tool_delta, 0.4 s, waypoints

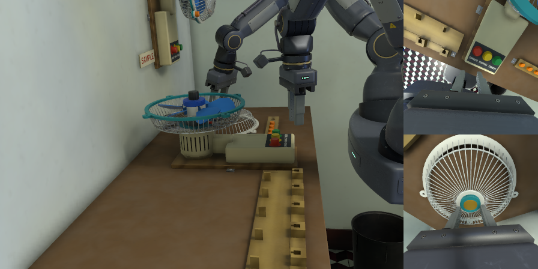R 25 332 1298, -22 96 16, -59 0 -81, 45. L 205 286 938, 0 100 0, -13 0 99, 28. Base. Camera 407, -2 31 95, 100 8 0

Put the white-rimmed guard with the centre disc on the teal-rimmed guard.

R501500501500500500516 L500500500 B500500500
